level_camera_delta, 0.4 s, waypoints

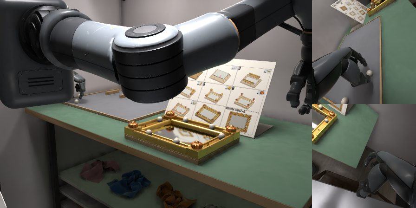R 290 165 591, -34 90 -26, 71 43 55, 28, tips 17 16 108, 27 77 109, 6 44 74, -13 40 66. L -400 346 1516, 1 100 -1, -99 1 16, 16, tips 17 -24 123, 26 -69 125, 6 -44 75, -13 -40 67. Base. Camera 393, 0 25 97, 100 -1 0

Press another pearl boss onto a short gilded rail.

R500500500500500500501t501499500i500500500m500500499r500500500 L500518500500500500499t500500500i500500500m500500500r500500500 B500500500
